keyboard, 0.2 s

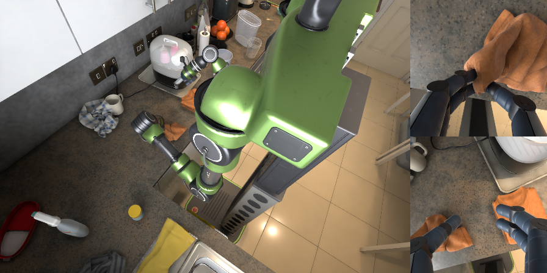R -56 769 812, -36 91 23, 72 11 69, 50, tips 0 -34 145, 12 33 147, -12 33 147. L -157 893 545, -2 100 1, 44 0 90, 0, tips 0 10 146, 12 -6 147, -12 -7 148. Base. Camera 1903, 7 84 54, 100 -9 0

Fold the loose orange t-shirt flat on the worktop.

L> a21 r14 w4 i1 q2 j2
